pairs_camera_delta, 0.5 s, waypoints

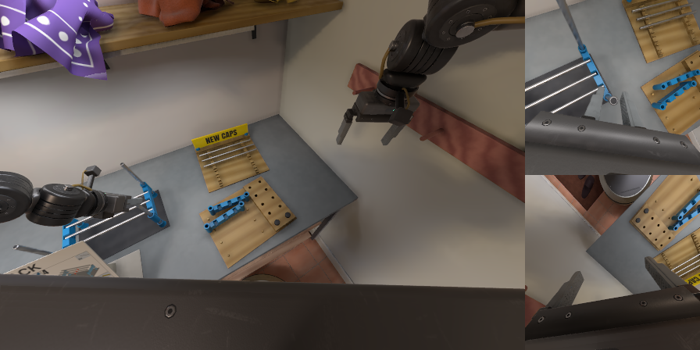R 265 -94 470, 0 57 82, -100 -2 1, 110. L -438 85 603, 7 9 99, 99 11 -9, 30. Base. Head 1 54. Camera 773, 0 -57 -82

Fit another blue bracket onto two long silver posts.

R: position x=+0 y=+0 z=+0 | L: position x=+1 y=-13 z=-17 grip=+23
